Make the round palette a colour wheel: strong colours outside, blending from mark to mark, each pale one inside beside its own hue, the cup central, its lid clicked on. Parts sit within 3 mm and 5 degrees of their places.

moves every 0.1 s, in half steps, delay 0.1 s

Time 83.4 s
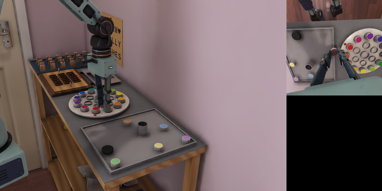C526 R467622480500600499432501573026e416496434

R466512595502498501500
R467522589502498501500
R477530567
R486532542503498499500
R493524521
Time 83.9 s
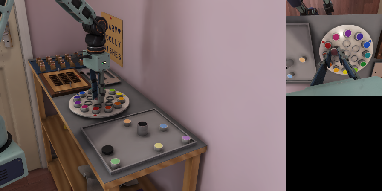C526 R459628502500600499431500572026e416503447

R499514506
hold
hold
hold
R498506499
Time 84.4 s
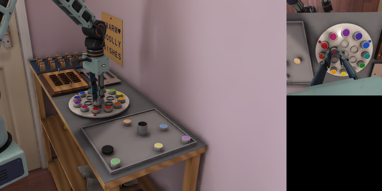C526 R459630504500600500431500572026e416505450

R498510499
R498512499e497506510
R500512500
R500508500
R500504500500500500510
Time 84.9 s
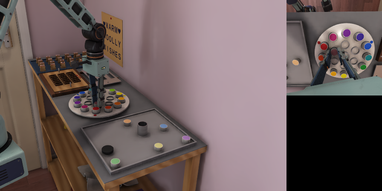C526 R459633504500600500431500572026e416506452

hold
hold
R500500500
hold
R500494500
R501484498
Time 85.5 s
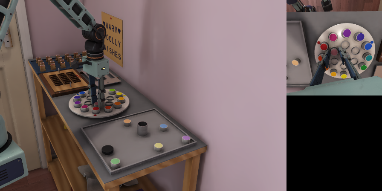C526 R459633503500600500431500572036e416506452

R505474496
R509470491
R524480477
R540492460
R556498444
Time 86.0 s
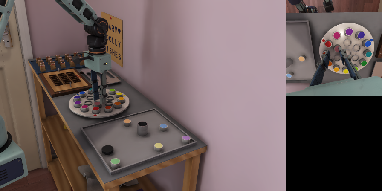C526 R463627500500600500430500572036e416504448

R567500437
R572500432
R570502431
R566506434
R563510439
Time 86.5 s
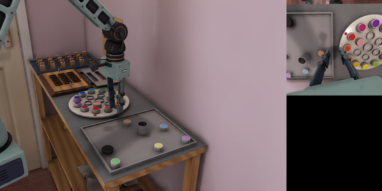C526 R481628482500600500431500572036e424503442

R547514455
R530516471
R515510485
R506506497
hold
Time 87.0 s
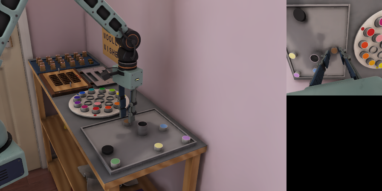C526 R490631473500600500430500572036e431504440

hold
hold
R500510500
R500520500
R498520499
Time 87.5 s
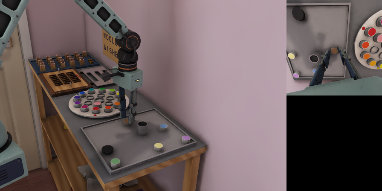C526 R490633473500600500430500572036e431505441

R500512500500500500480
R500506500500504500500
R500502500500506500500
hold
hold
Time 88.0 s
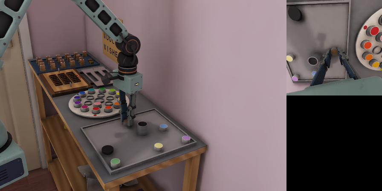C526 R490635473500600500432500574027e432506442

R500492500
R498482504500502500500
R492462514500506500500
R485446528500510500500
R473448549500518500500
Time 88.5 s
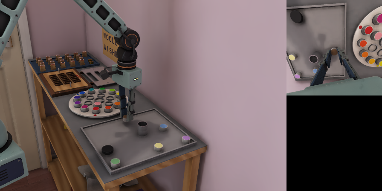C526 R489629475500600500435500576026e430505441

R463462567499526502500
R457484577499530502500
R455498582500532500500e471514541
R454512584500532500500
R455522581500530500500
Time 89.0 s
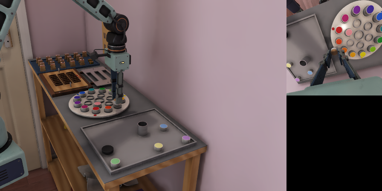C526 R478623494500600500457500590026e422505447

R461530570500526500500
R467532555503522499500
R481524535503514499500
R490514518502508501500
hold
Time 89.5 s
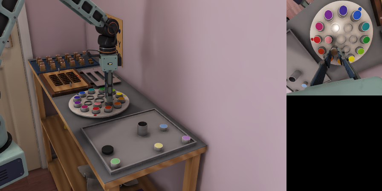C526 R470630509500600500475500597026e418511457

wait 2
R500500500
hold
R500504500
R500510500
R500512500
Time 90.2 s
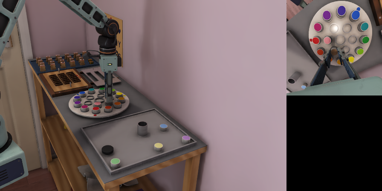C526 R470630510500600500476500597026e418511458

R500512500
R500508500
R500504500500500500510
hold
hold
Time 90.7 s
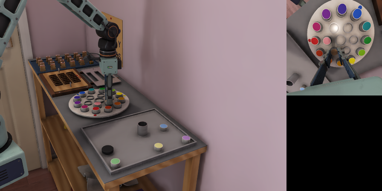C526 R470633510500600500476500597026e419512459

hold
hold
R500492500
R501482498
R503466495
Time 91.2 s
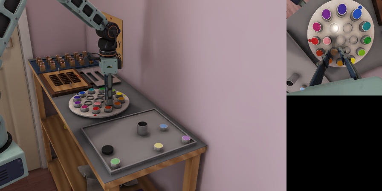C526 R470632510500600500476500597036e419512459

R507458488
R518466471
R531484453
R542496436
R550500422
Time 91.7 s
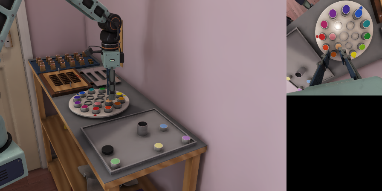C526 R474624503500600500476500597036e419508453

R554500418
R555500416
R553500417
R553500417
R553500417
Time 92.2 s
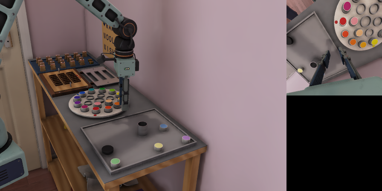C526 R488624481500600500476500597036e426505444

R554500418
R555500416e527502481
R554500415e528504483
R553500417
R554504418
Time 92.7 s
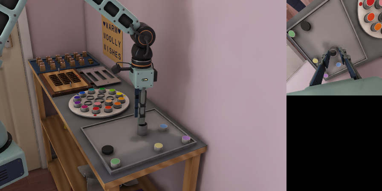C526 R503624458500600500476500597036e433505438

R552510422
R546518429
R534524446
R524528465
R511520483
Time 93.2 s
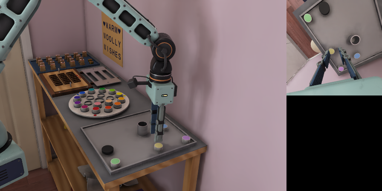C526 R516628438499600500476500597036e444508432

R504510493
R500504500
hold
hold
hold
